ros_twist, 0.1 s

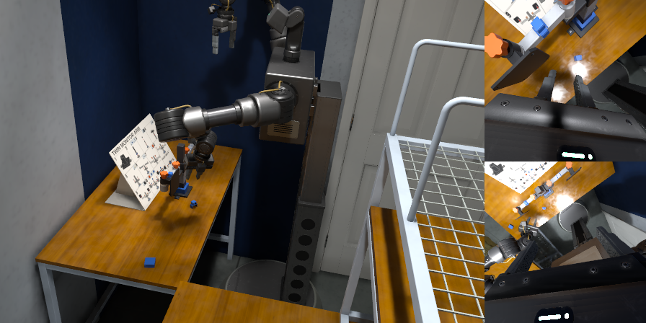R 330 -81 1481, 0 0 -100, -40 -92 0, 110. L 388 171 1008, 29 -23 -93, -84 -52 -13, 34. Base. Camera 34 1718 2013, 9 -86 -50, -99 -14 7

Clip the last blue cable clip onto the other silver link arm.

right_twist: {linear: {x: 0.000, y: 0.000, z: 0.000}, angular: {x: 0.00, y: 0.00, z: 0.00}}
right_gripper: {position: 0.110}
left_twist: {linear: {x: 0.013, y: -0.136, z: -0.225}, angular: {x: -0.45, y: -0.02, z: 0.77}}
left_gripper: {position: 0.034}
cmd_vel: {linear: {x: 0.000, y: 0.000}, angular: {z: 0.00}}
